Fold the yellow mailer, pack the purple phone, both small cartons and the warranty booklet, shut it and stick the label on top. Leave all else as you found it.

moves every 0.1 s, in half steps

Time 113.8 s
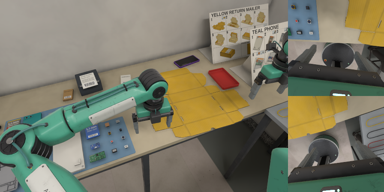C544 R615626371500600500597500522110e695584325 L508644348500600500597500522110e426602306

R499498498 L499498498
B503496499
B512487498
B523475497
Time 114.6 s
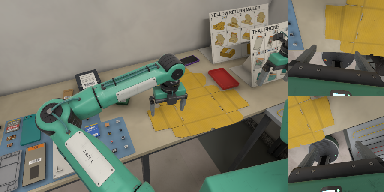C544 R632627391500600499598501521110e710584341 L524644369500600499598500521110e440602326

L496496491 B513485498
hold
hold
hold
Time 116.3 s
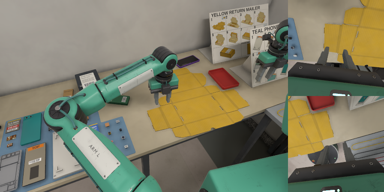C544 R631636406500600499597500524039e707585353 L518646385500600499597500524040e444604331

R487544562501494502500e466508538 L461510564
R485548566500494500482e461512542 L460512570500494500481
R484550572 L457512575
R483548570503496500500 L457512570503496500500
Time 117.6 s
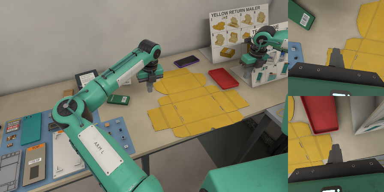C544 R626650427500600500596500529000e696589364 L506650406500600500596500528000e447607335

R496524495
R497550492
R498566491e497520510
R497562492
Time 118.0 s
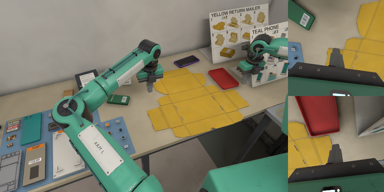C544 R626661426500600500596500529000e697592365 L506650406500600500596500528000e447607335

R496562491
R496560491
R498544494
R500526497
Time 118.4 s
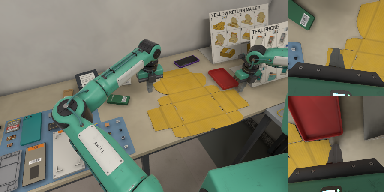C544 R625671425500600500596500529000e697596366 L506650406500600500596500528000e447607335

R500516497
R500514497
R499510498
hold
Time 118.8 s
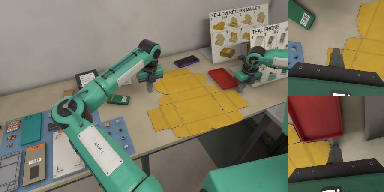C544 R625673424500600500596500529000e697597367 L506650405500600501596500528000e447607335

hold
R492506496
R484500492
R472500489
R466500488
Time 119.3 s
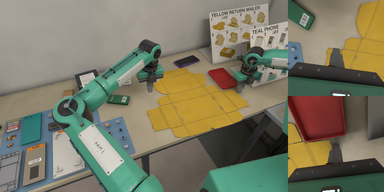C544 R624673424500600500596500529000e695597367 L506650406500600500596500528000e447607335

R466500488500500500500e478494514
R469496488e477488512
R478480494e483488508
R488460501
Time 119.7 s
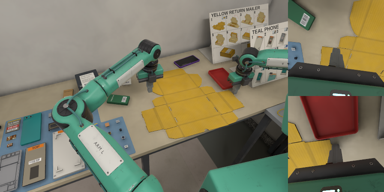C544 R617672422500600500596500529000e691595369 L506650406500600500596500528000e447607335

R483446508
R467446512
R444458522
R428472527
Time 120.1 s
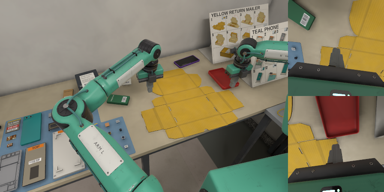C544 R610662425500600500596500529000e686591372 L506650406500600501596500529000e447607335

R419482529e418488537
R423484528
R452488516
R484496505
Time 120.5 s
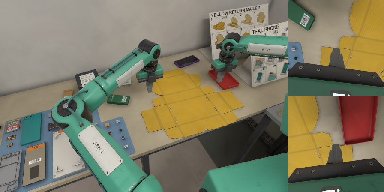C544 R596659431500600500596500529000e672589378 L506650406500600500596500528000e447607335

hold
hold
R500498497
hold
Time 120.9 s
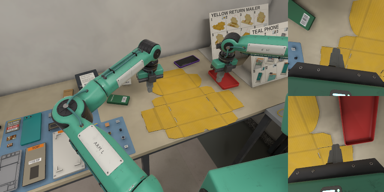C544 R596659431500600500596500529000e672589378 L506650406500600500596500528000e447607335

hold
hold
hold
R500510497 L500524497e502504503
R500524497 L501552494
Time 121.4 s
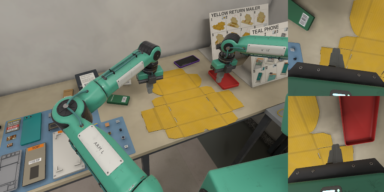C544 R596660431500600500596500529000e672590378 L506654405500600500596500528000e447607335

R500534500 L501566494
R498534501 L500564497
R500534500 L500564497
R502532499 L501560494
